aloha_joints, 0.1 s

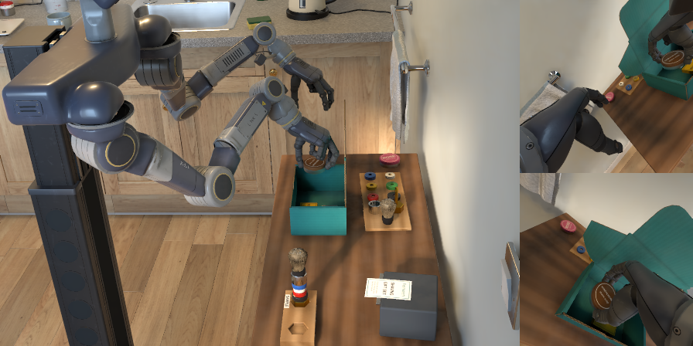R joints -49 53 -18 59 -18 -91 59, 459 231 113, 0 0 -100, 100 1 0, 52, tips 15 9 124, 23 76 125, 6 76 125, -10 42 56, -22 41 51. L joints 89 52 -53 91 75 -84 -37, 437 465 172, 13 -5 -99, -93 33 -14, 81, tips 15 1 125, 23 -94 126, 6 -95 125, -10 -40 66, -22 -39 59. Torso joints 600. Base. Camera 556 -1391 1000, -13 86 -49, 99 11 -7
[1.561, 0.901, -0.929, 1.595, 1.310, -1.460, -0.642, 0.84, 0.015, 0.001, 0.125, 0.023, -0.094, 0.126, 0.006, -0.095, 0.125, -0.010, -0.040, 0.066, -0.022, -0.039, 0.059, -0.861, 0.919, -0.308, 1.024, -0.314, -1.587, 1.021, 0.54, 0.015, 0.009, 0.124, 0.023, 0.076, 0.125, 0.006, 0.076, 0.125, -0.010, 0.042, 0.056, -0.022, 0.041, 0.051, 0.600, 0.000, 0.000, 0.000]

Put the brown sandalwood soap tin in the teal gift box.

[1.560, 0.902, -0.929, 1.594, 1.310, -1.460, -0.643, 0.84, 0.015, 0.001, 0.125, 0.023, -0.094, 0.126, 0.006, -0.095, 0.125, -0.010, -0.040, 0.066, -0.021, -0.039, 0.059, -0.860, 0.913, -0.308, 1.024, -0.315, -1.580, 1.023, 0.38, 0.015, 0.022, 0.124, 0.023, 0.070, 0.125, 0.006, 0.070, 0.123, -0.010, 0.042, 0.057, -0.021, 0.041, 0.051, 0.600, 0.000, 0.000, 0.000]
